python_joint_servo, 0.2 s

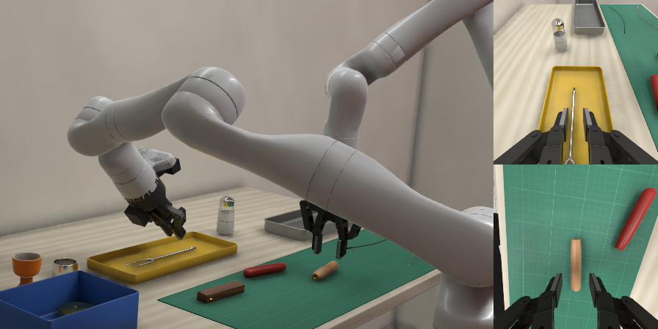R joints 35 31 -1 102 1 47 53, 424 -65 63, 0 0 -100, 100 0 0, 41. L joints -7 72 -42 42 -6 71 92, 711 59 66, -9 -70 -71, -99 13 0, 22. Camera -153 1389 501, 46 -87 -18, -87 -48 7
right.servo_j([0.611, 0.540, -0.022, 1.772, 0.016, 0.825, 0.926])
right.gripper.move(0.041)
left.servo_j([-0.125, 1.254, -0.726, 0.739, -0.110, 1.237, 1.600])
left.gripper.move(0.022)

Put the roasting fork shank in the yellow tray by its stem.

right.servo_j([0.605, 0.454, -0.031, 1.741, 0.017, 0.942, 0.925])
right.gripper.move(0.081)
left.servo_j([-0.136, 1.185, -0.736, 0.755, -0.120, 1.282, 1.568])
left.gripper.move(0.062)
